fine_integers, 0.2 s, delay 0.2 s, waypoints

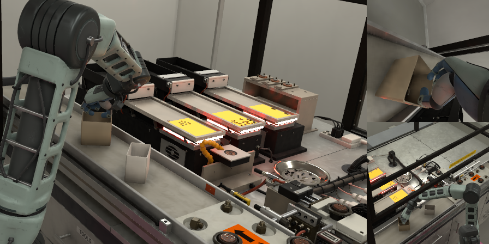R 664 271 157, 36 31 -88, -63 77 2, 11, tips 15 22 91, 15 56 91, 6 37 60, -9 34 52, -18 33 47. Camera -58 -862 644, 64 69 -34, 75 -65 11
66385,27054,15653,-8911,25160,2496,1143,1464,2222,9066,1471,5576,9134,561,3673,5959,-858,3415,5154,-1792,3257,4718

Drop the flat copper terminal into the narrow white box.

66487,27038,15955,-8911,25160,2496,1188,1469,2268,9069,1508,5576,9132,562,3674,6185,-851,3400,5490,-1766,3204,4966
